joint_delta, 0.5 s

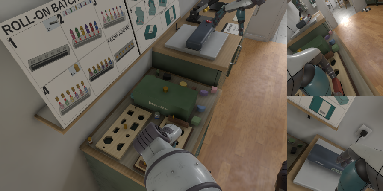R joints 93 74 -94 121 45 -56 63, 631 -346 283, 4 0 -100, 100 -2 4, 119, tips 21 -14 152, 30 130 154, 6 130 155. L joints 39 62 -48 98 98 -54 -67, 544 312 66, 1 -4 -100, -17 98 -4, 22, tips 21 -28 153, 22 -86 155, 9 -56 78. Torso joints 535. Camera 357 695 783, 45 -55 -70, -79 -62 -2

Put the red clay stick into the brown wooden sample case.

Rt500500500i500500500m500500500 L494492501485506503483484t501491498i501509498m500500500
